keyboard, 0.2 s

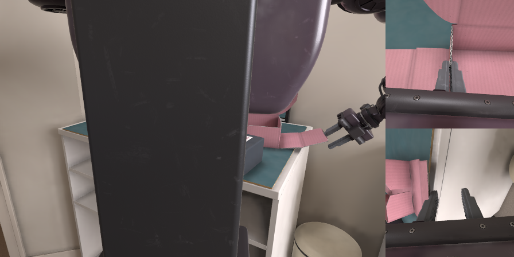R 471 321 827, -60 69 40, 71 69 -11, 38. L 90 283 928, 25 63 73, 94 1 -33, 2. Base. Camera 343, 0 32 95, 100 -1 0

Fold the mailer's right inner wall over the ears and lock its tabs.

R> a9 r20 w3 z5 L> x2
